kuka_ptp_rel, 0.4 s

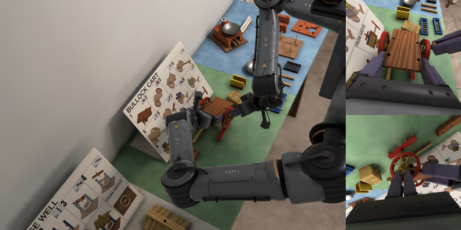R joints 94 12 -132 125 -67 -56 -131, 405 -102 132, 63 3 -78, 31 91 28, 9. L joints 71 27 -100 85 -32 15 -127, 492 -52 129, -4 -75 -66, -100 6 0, 84. Torso joints 572. Base. Camera 76 681 1234, 39 -48 -79, -85 -51 -12

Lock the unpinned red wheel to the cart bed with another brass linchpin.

R: PTP_REL {A1 -3.49, A2 1.56, A3 1.33, A4 -2.14, A5 0.64, A6 -2.01, A7 -3.74}
R: GRIP(0.0)
L: PTP_REL {A1 -0.36, A2 -0.24, A3 -0.23, A4 -0.54, A5 0.33, A6 0.10, A7 -0.34}
L: GRIP(73.7)
SET_torso({t1 4.4})
